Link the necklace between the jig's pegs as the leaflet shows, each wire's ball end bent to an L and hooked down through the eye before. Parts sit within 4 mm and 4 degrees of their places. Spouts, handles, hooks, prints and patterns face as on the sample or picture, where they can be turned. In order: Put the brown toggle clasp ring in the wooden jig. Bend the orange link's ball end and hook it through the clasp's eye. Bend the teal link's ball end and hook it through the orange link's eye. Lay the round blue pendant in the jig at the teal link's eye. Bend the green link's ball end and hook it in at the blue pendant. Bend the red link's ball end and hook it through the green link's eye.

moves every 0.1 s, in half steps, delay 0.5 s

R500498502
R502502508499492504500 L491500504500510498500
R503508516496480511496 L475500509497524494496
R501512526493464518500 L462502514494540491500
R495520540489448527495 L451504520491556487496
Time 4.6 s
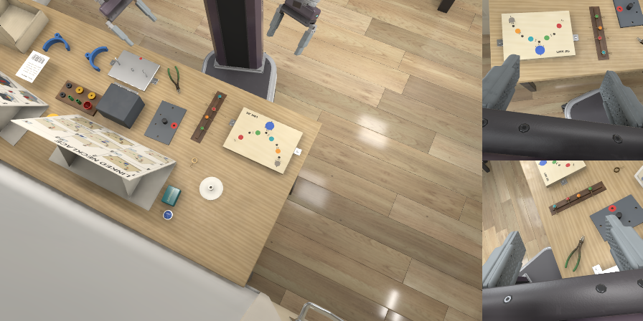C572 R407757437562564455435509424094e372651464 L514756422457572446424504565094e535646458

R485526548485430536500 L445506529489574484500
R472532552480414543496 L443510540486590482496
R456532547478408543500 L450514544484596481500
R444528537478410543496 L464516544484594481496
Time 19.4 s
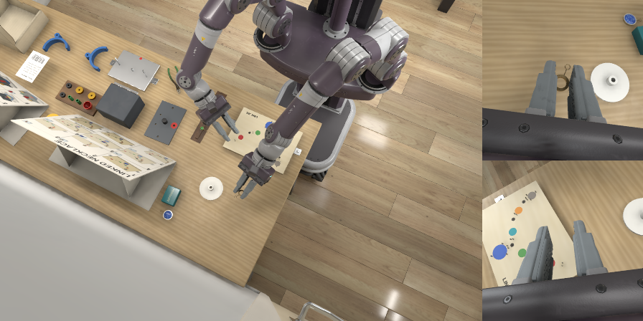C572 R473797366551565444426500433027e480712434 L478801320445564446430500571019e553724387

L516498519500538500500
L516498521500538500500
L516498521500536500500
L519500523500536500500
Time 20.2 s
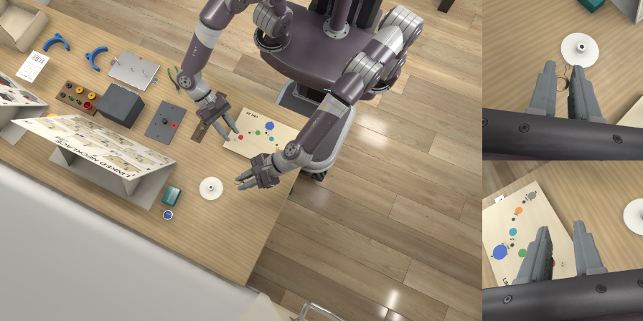C572 R473797366551565444426500433027e480712434 L480801328425564483479501598019e565740388

L520498520500536500500
L521500522502536500500
L523500522502536500500
L522498520500536500500
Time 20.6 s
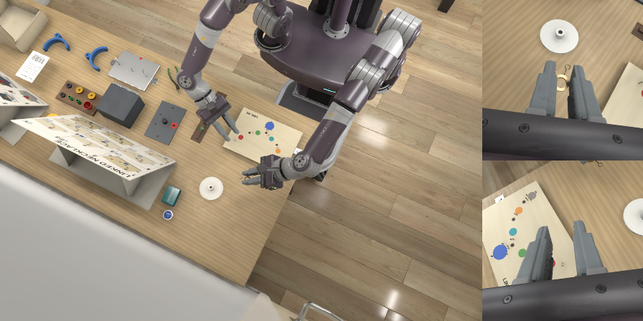C572 R473797366551565444426500433027e480712434 L485801333424564505507500600019e567742383

L522498520500536500500
L522498520500536500500
L523498522500536500500
L523498522502538500500
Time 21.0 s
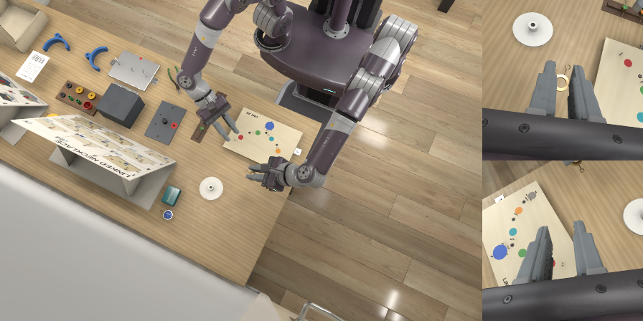C572 R473797366551565444426500433027e480712434 L489801337428564527535500594019e566744378

L524498520502538502500
L524500520500536502500
L524500520500536500500
Re500502498 L524498520500536500500e482508479
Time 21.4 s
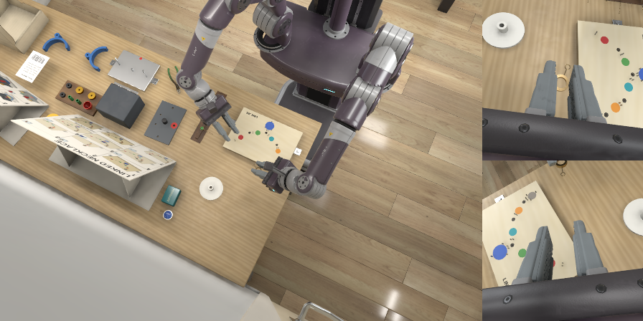C572 R473797366551565444426500433027e480712434 L494801342438565545559500581019e564746373

L526498519500536500500
L526498519500538500500
Re500504498 L526498519500538500500e479504486
L526498517500536500500e480502490
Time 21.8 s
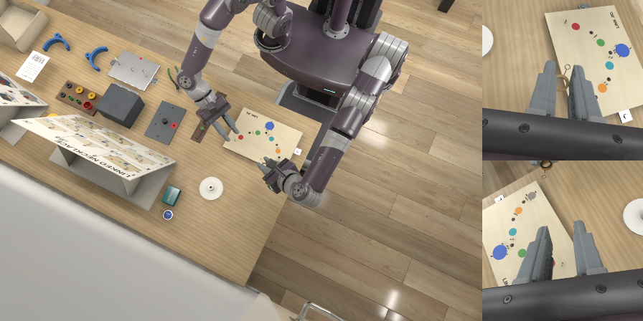C572 R473797366551565444426500433027e480712434 L499801346453564561579500561019e561750368

Re500502498 L526498517500536500500e480502490
Re500504498 L526504517500536500500e478498492
L525516515500534500500
Re500504500 L518544511500524500500e482520491
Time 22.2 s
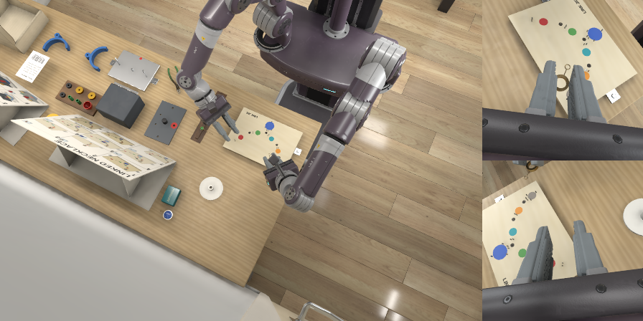C572 R473797366551565444426500433027e480712434 L505801350472564571593501536019e557751365

L509568506500514500500
L505564503
L502546502
L502522502
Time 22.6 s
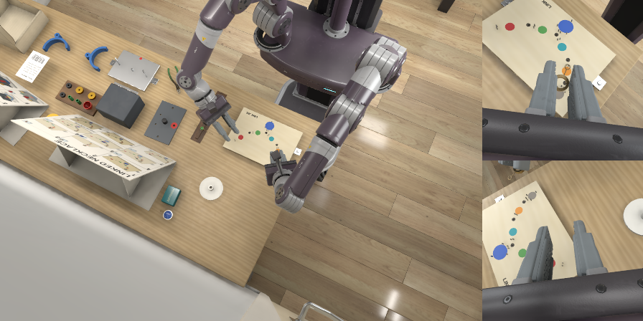C572 R473797366551565444426500433027e480712434 L510803353492564576600501509019e553751363

L502508502
hold
hold
hold
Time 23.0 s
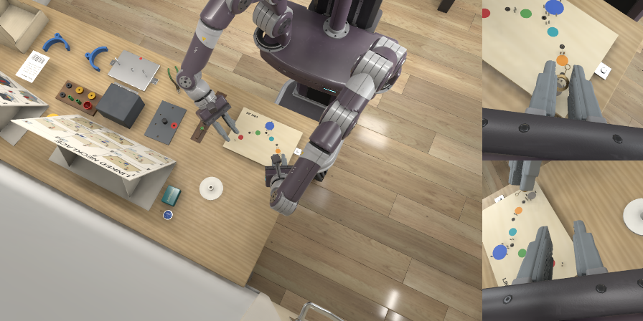C572 R473797366551565444426500433027e480712435 L511816353497564577600500503019e551758362

hold
hold
L501498504
hold
L500498502
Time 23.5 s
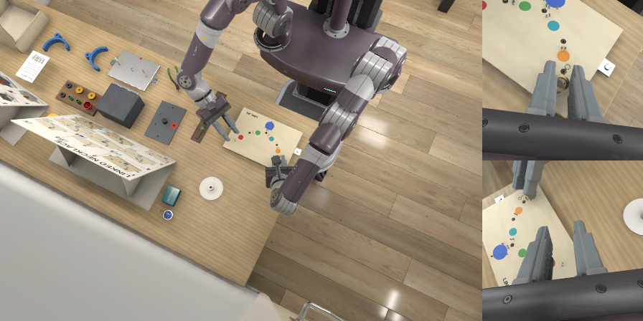C572 R473797366551565444426500433027e480712435 L511818353497564577600501503019e551758362

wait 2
L500504500500504500500
L498508498498508500500
L498510498498506500500
L500510502
L502508502
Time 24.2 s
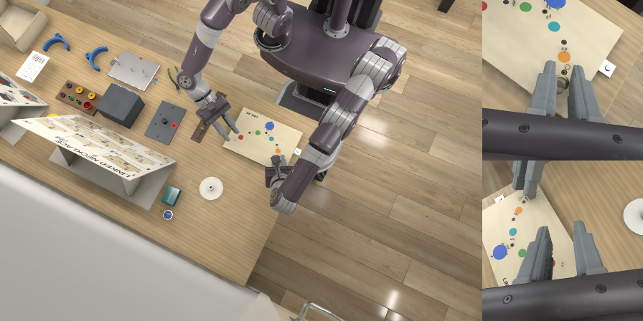C572 R473797366551565444426500433027e480712435 L511817354497564577600501503019e551758362

L502506502
L502504500
hold
hold
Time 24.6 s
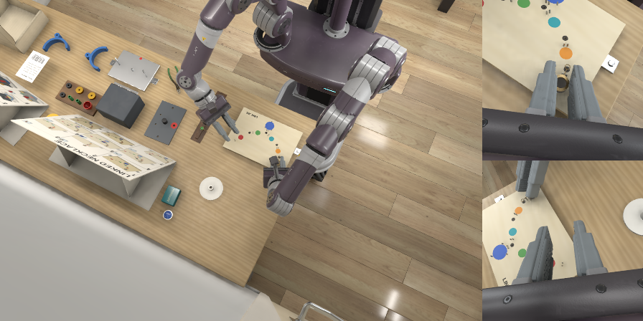C572 R473797366551565444426500433027e480712435 L510820353500565576600500499019e549761361

L502500502498500500510
L502500502500500500507
hold
hold
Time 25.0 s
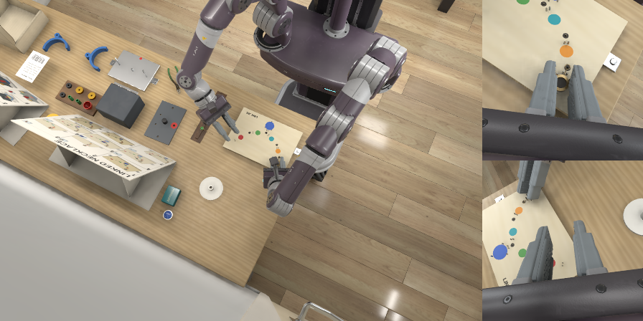C572 R473797366551565444426500433027e480712435 L510821353500565576600501499019e549762361

L502496500498500500500
L502488500
L500476502
L500464502
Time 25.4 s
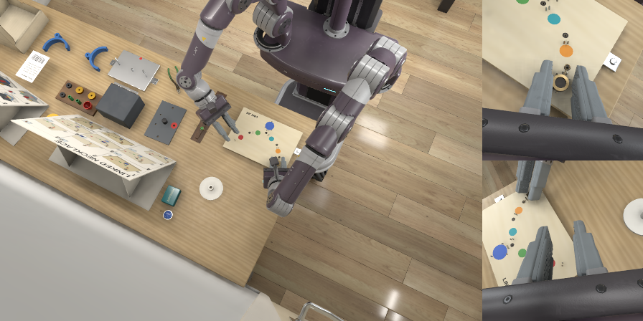C572 R473797366551565444426500433027e480712435 L510821353500564577600500499026e549762361

L502460502
L502464502
L502474502
hold
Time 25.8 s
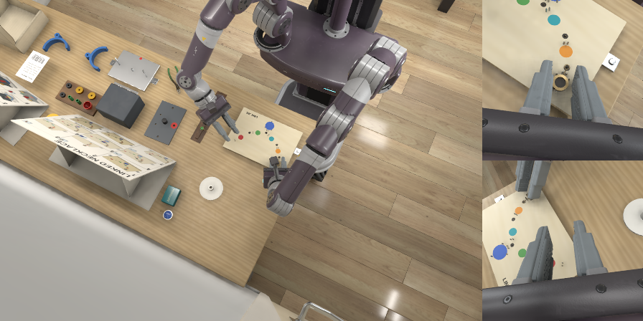C572 R473797366551565444426500433027e480712435 L510819353500565576600501499026e549760362

hold
hold
B499497501
B496489504
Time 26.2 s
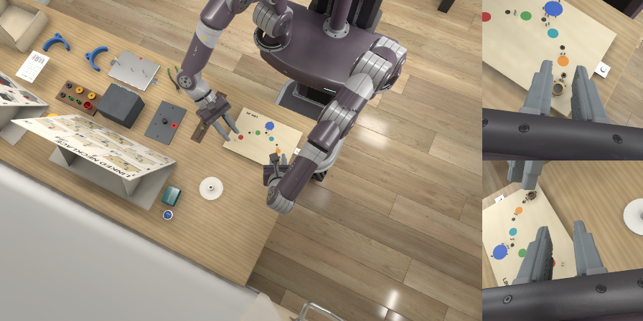C572 R473797366551565444426500433027e480712435 L510811353500565576600501499026e550756362

B492477509
B487466514
L495496507 B484456518
B482449520
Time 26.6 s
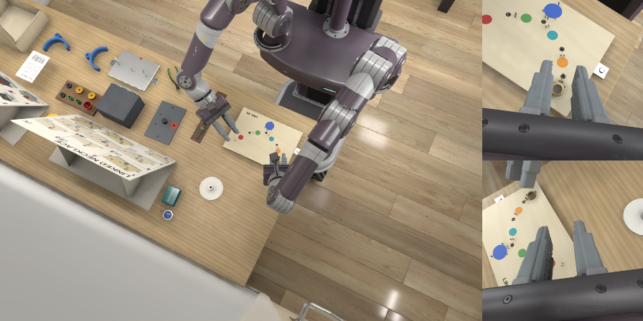C572 R473797366551565444426500433027e480712435 L510811353500565576600501499026e549756363

B480445522
B479442523
B479442523
B480444522
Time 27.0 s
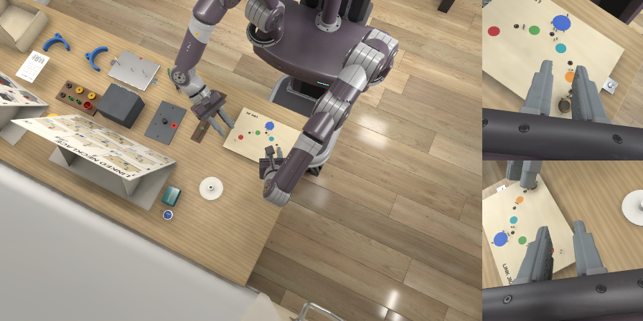C572 R467797374554565446429500430027e470712443 L504811362497565576600501503026e542756373

B482450520
B485457517
B489467513
B493479509
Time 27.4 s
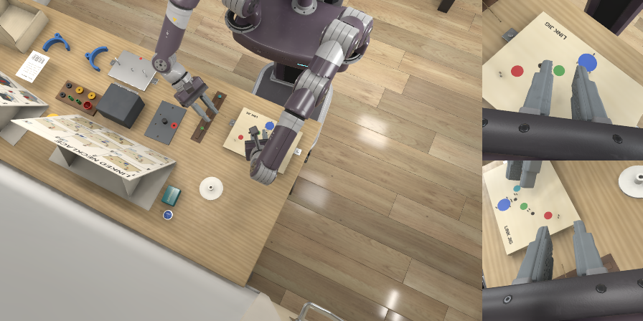C572 R453797387557565450434500425027e452712455 L491811378492565576599501510026e529756391

B497491504
hold
hold
hold
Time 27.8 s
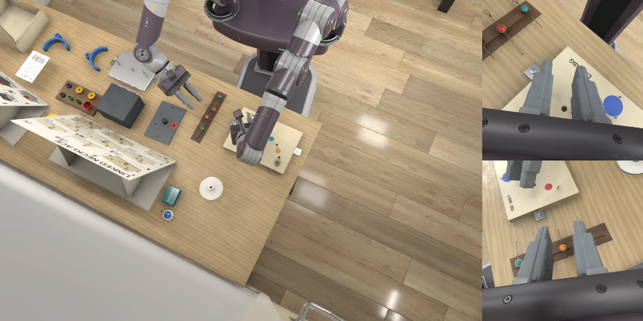C572 R442797396560564453438500422027e438712464 L480811389488565575599500516026e518756404

hold
hold
hold
hold
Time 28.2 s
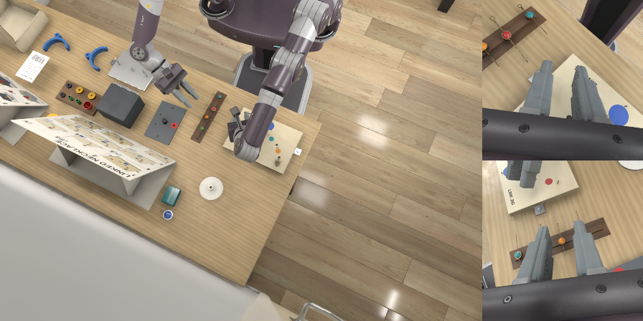C572 R441797396560565453439500421027e436712465 L480811390487565575599501516026e517756405

R512518500500498500500 L512496498500492500500
R522540498500496500500 L522494496498482498500
R531560494500494500500 L531492492495472497500
R537572493500492500500 L540490488495466497500
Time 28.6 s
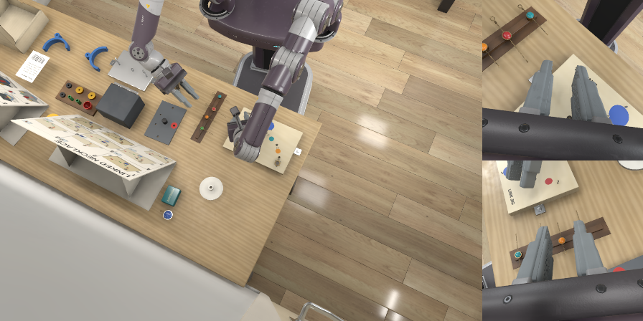C572 R441797397560565453439500421027e436712465 L479811390487565575599500516026e516756406

R531562494500494500500 L542490486497466496500
R522544496500496502500 L544490485497464496500
R512522500 L544490487495464497500
R506506501498500500500 L542490488495466497500
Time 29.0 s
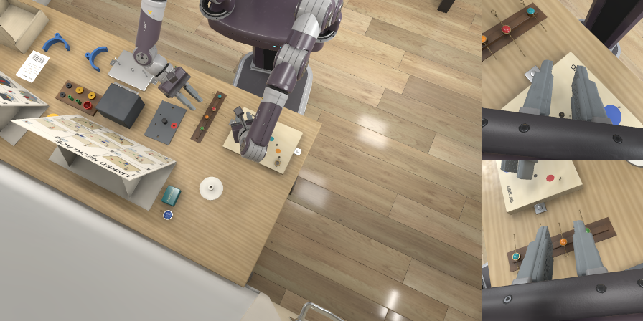C572 R445806396562565455441501419027e435717461 L483810389478566572596500529026e522751407

R502500502 L542490486497464496500
L542490484497464496500
L544490483495464497500
L544492485495466495500
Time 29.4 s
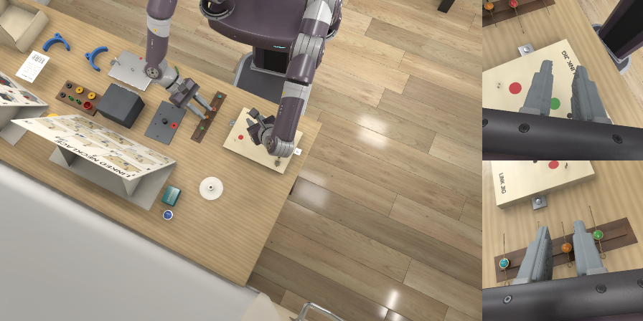C572 R450816394563565458444501417027e434723455 L493809385461569561584499554026e532742411

L544490485497466494500
L544490483497466496500
L544490483495466497500
L542492486495466497500
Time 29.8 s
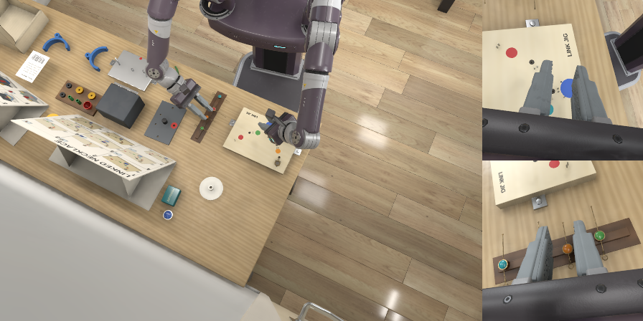C572 R450816394563564457444500417027e434723455 L502807381447571546565499576026e541736416

L533492490497472496500
L523494493497482496500
L513496495500490498500
hold
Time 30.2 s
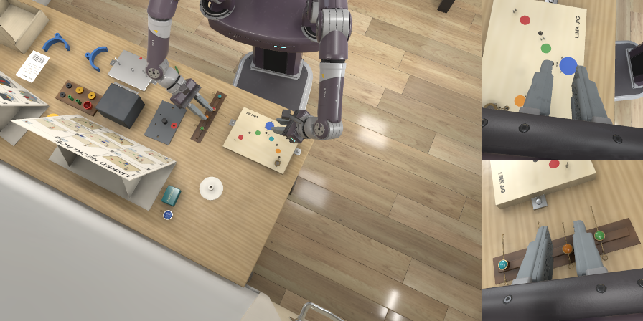C572 R450816394563565457444500417027e434723455 L512805377439574529543500590026e548731421

hold
L500498502
L500498502498500500500
hold
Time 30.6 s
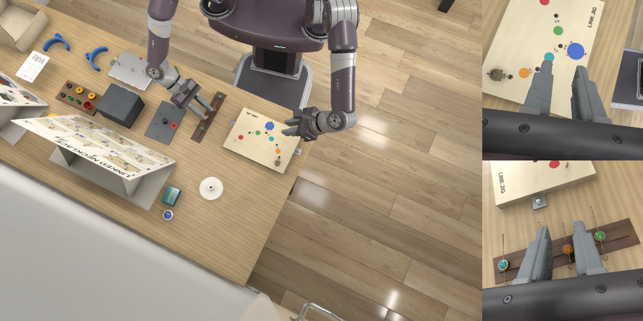C572 R450816394563565457444500417027e434723455 L518804375436575518528500596026e551728425

hold
hold
hold
R498498502
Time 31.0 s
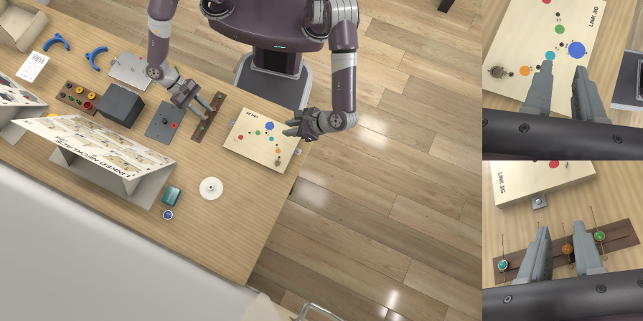C572 R450816394563565457444500417027e434723455 L518804375436575518527501596026e551728425

hold
R498498500
hold
R500500502
hold
R500506502
R500520502502502502500
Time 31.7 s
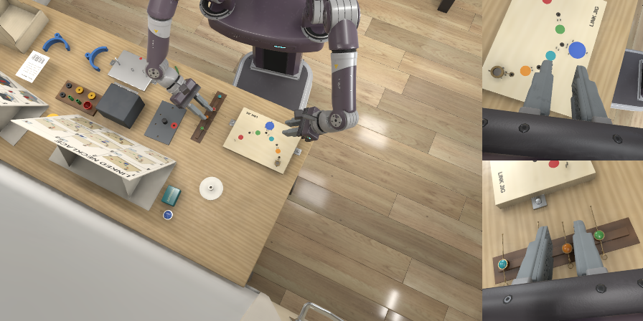C572 R450816394563565457444500417027e434723455 L518804375436575517527501596026e551728425

R500528502503504504500
R500524502
R500516502
R500508502
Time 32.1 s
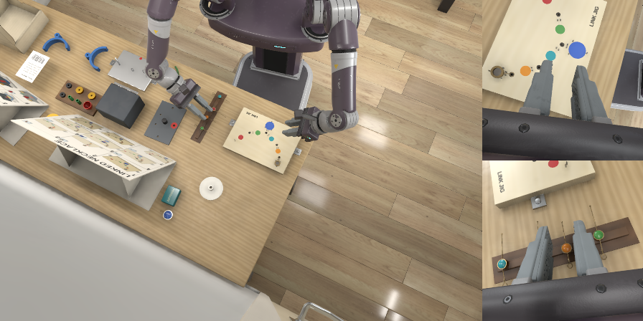C572 R450816394563565457444500417027e434724454 L518804375436575517527501596026e551728425

R500504502
hold
hold
R500498502500500500473
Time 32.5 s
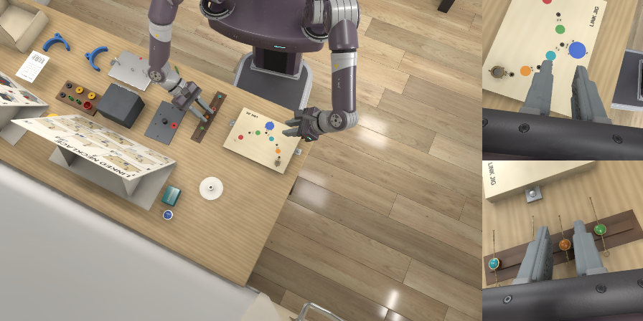C572 R450822394562566457443500418027e433726453 L518804375436575517527501596026e551728425

hold
hold
hold
hold
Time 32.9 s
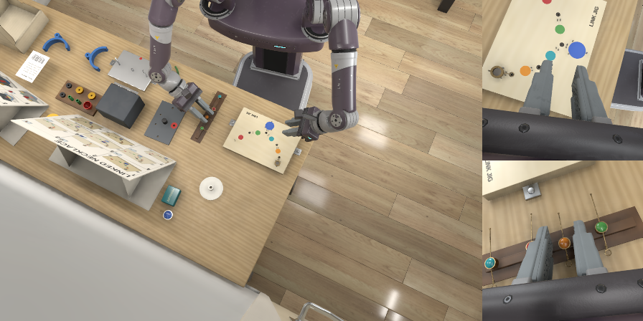C572 R450823394562566457443500418027e433727452 L518804375436575517527501596026e551728425

hold
R500488502
R504474501
R522462496500498502500
R543456490501494504500
R566462485503492507500
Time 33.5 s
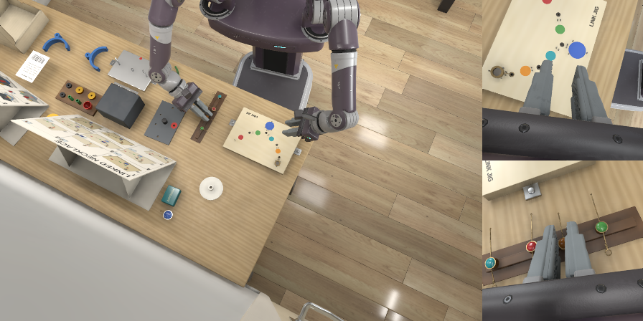C572 R450823394562566457443500418012e433727452 L518804375436575517527501596026e551728425

R582470480503490507500
R588472479503488507500
R588472479503488507500
R588470479502488508500
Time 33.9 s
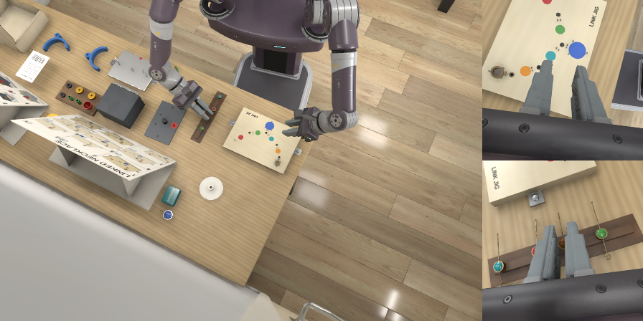C572 R453817393561567458443500418012e438721455 L518804375436575517527501596026e551728425

R586472479502488508500
R586472479503488507500
R586472479503490507500 L500498502
R586472479503490506500
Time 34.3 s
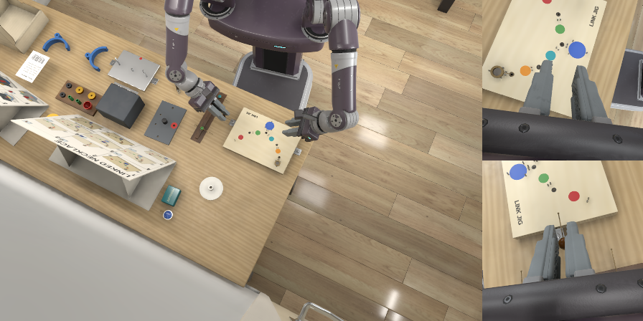C572 R471810388560572465450499413012e449717454 L518804375436575517527501596026e551728425

R584472480503488506500
R566478485501490506500
R545484489501494504500
R524490495
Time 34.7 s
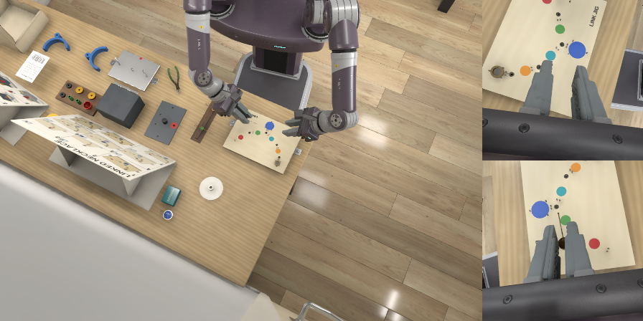C572 R490805383557577473458499409012e459714451 L518804375436575517527501596026e551728425

R508494498
hold
hold
hold
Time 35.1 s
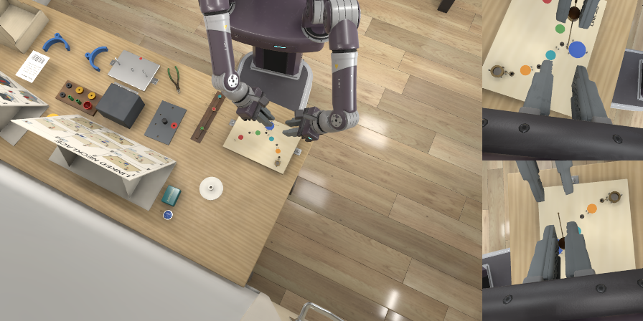C572 R506800378555581478465498406012e466715448 L518804375436575517527501596026e551728425

hold
hold
hold
hold
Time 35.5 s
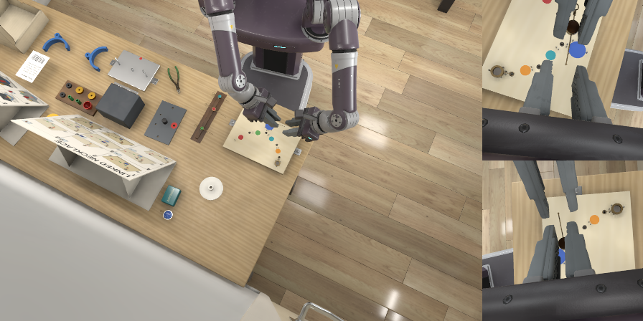C572 R508799378555581479466499406012e467715448 L518804375436575517527501596026e551728425

L493496505499500496496
L487496507498500492491
L487494507497502493500
L489496506497502494500
R498498502 L491496506499500496500
L495496505500500498500
hold
L498498502
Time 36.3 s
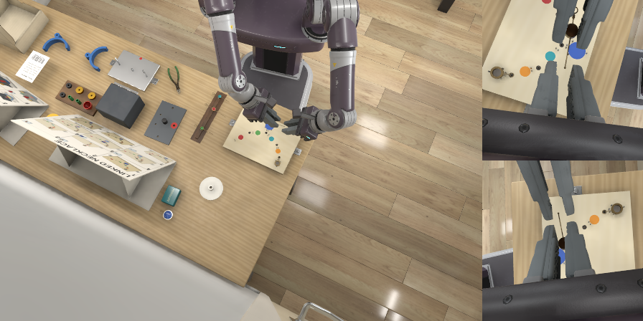C572 R508799378555581479466499406012e467715448 L516804375439577517528501596017e550727427

L498498502500500500484
hold
hold
hold
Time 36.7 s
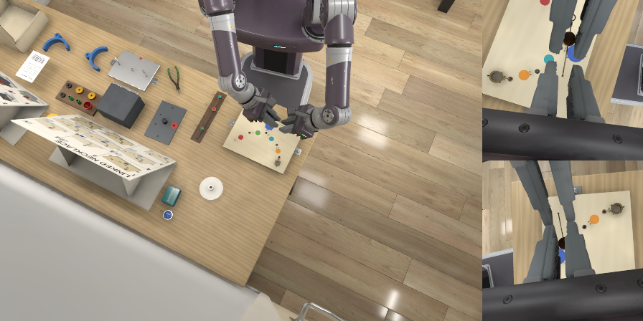C572 R508799378555581479466499406012e466715448 L515803376441579516528501596017e549726428

hold
R498500502498500492500 L498498502502500508500
R498502502495500483500 L496500503503500518500
R497504505493498477500 L496500501507500523500
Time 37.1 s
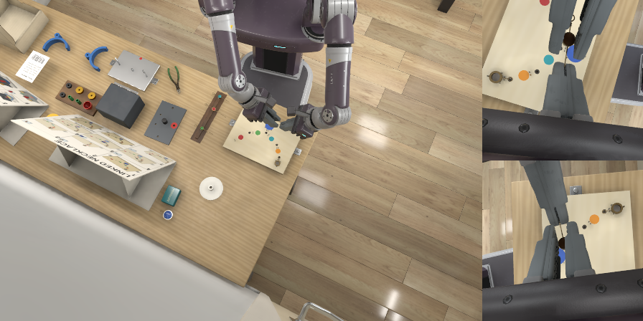C572 R508799378555581479466499406012e466715448 L515803376441579516528501596001e549726428

R497504505493498473500 L496500503508500529500
R497504505492500471500 L496500503508500531500
R499504504492500469500 L496500503508502531500
R499504504492500469500 L496498503508502531500
R498504502492500471500 L496498503508500531500
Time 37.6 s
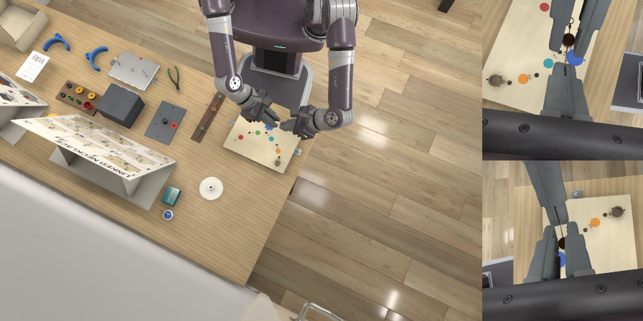C572 R508799378564573476466499406013e464717448 L514804376432571519528501596001e551729425

R499504504492500469500 L494500503508500531500
R499504504492500469500 L494500503508500531500
R498504502492498469500 L494500503510500531500
R500504502492498469500 L496498503510500531500
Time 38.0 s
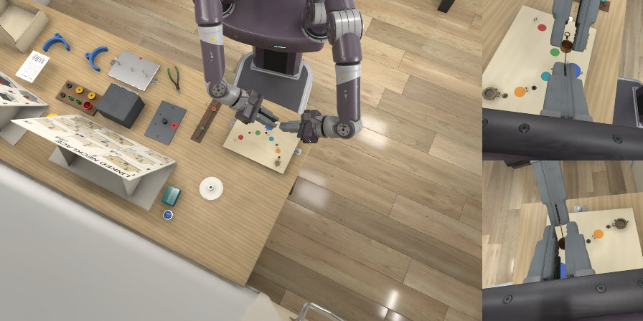C572 R508800378579554472466501406012e460722446 L514804376418552524529501596001e555736419

R500502502493500475500 L496498503507500527500
R499502504494500481500 L497498505506500521500
L499498504502500512500
L498498502501500504517
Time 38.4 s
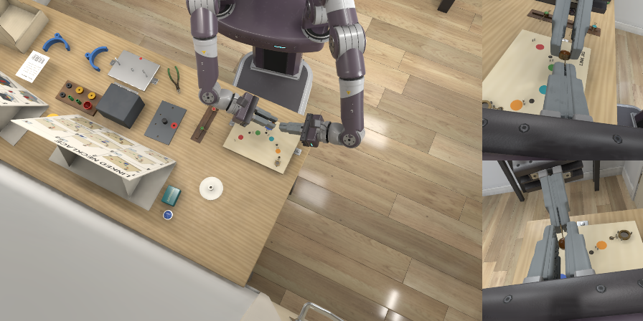C572 R508801378590531469466503406012e457731441 L513804377408529527529501596000e558745414

R498500502500500500500
hold
R498498502
hold
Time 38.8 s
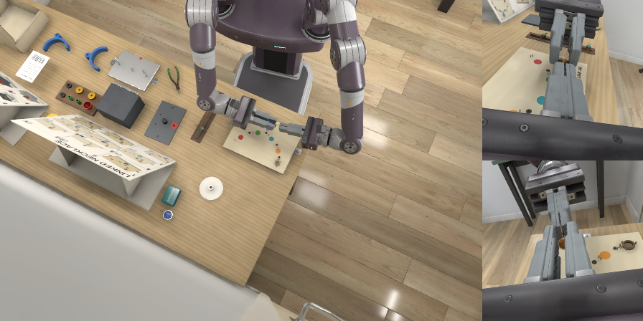C572 R508802378593516468467503406012e455737438 L512805377405513528529501596000e559751411

hold
hold
hold
L498498502
hold
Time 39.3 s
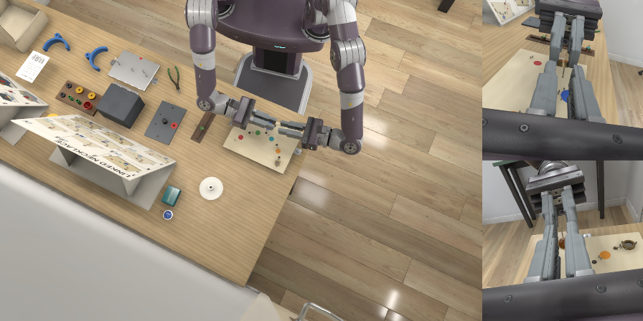C572 R508802378593516468467503406012e455737438 L512805377405513528529501596018e559751410

hold
L498498502498498492500
L498498502498498488500
L499498504498500490500
hold
L498498502
L498498502500500500483
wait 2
